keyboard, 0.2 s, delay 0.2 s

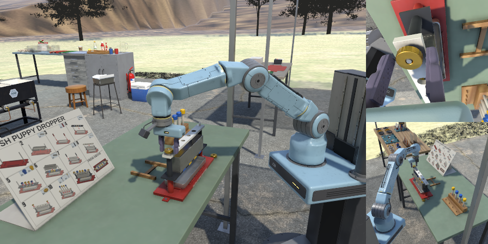R -77 411 899, 0 100 -1, -92 1 39, 43. Camera 596, -1 33 94, 100 2 0

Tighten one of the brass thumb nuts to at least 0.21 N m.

> d2 s8 q24
